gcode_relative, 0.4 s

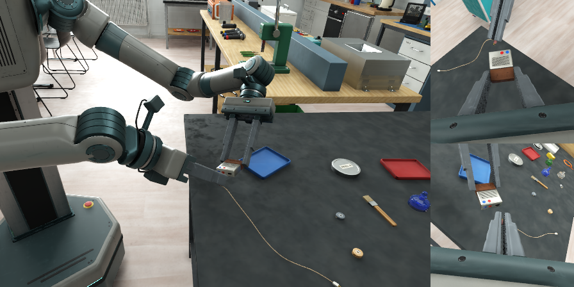R 735 300 112, 23 79 -58, 95 -6 30, 5. L 694 392 96, 43 -68 -60, -90 -39 -20, 45. Camera 1070 -23 498, -62 57 -54, 65 76 5

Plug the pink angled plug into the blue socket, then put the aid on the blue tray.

T1 G91 G1 X-5.5 Y-10.0 Z11.4 A-2.3 B-3.3 C11.5 S0.0
T2 G91 G1 X19.7 Y-14.9 Z9.3 A-0.5 B-6.1 C-6.1 S35.4
